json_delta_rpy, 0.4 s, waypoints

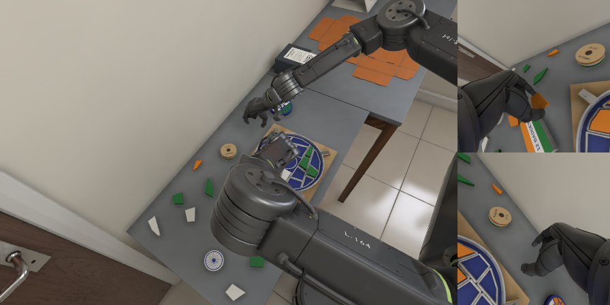R 613 -129 70, -1 0 -100, 97 26 -1, 26, tips 12 13 104, 13 66 105, 5 37 62, -8 34 55, -18 33 50. L 523 81 70, 0 1 -100, -80 -60 -1, 18, tips 12 -18 104, 12 -60 105, 5 -37 61, -8 -34 54, -18 -32 50. Base. Camera 301 350 757, 39 -40 -83, -81 -58 -9

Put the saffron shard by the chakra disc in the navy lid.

{"right": {"position": {"x": 60.7, "y": -73.9, "z": -5.2}, "rotation": {"roll": 0.0, "pitch": -0.3, "yaw": 2.8}, "thumb": {"thumb_x": 0.1, "thumb_y": -0.1, "thumb_z": 0.0}, "index": {"index_x": 0.0, "index_y": 0.2, "index_z": 0.0}, "middle": {"middle_x": -0.1, "middle_y": -0.2, "middle_z": -0.5}, "ring": {"ring_x": 0.0, "ring_y": 0.1, "ring_z": -0.6}, "little": {"little_x": 0.2, "little_y": 0.0, "little_z": 0.0}}, "left": {"position": {"x": -9.2, "y": -137.8, "z": -7.3}, "rotation": {"roll": -0.2, "pitch": 0.1, "yaw": -25.2}, "grip": 0.18, "thumb": {"thumb_x": 0.2, "thumb_y": -2.4, "thumb_z": -0.4}, "index": {"index_x": 0.2, "index_y": 2.9, "index_z": -0.5}, "middle": {"middle_x": -0.1, "middle_y": 0.0, "middle_z": -0.1}, "ring": {"ring_x": 0.0, "ring_y": 0.0, "ring_z": -0.1}, "little": {"little_x": 0.1, "little_y": 0.0, "little_z": -0.1}}, "base": {"forward": -0.1, "left": 0.0, "turn_left": 0.0}}
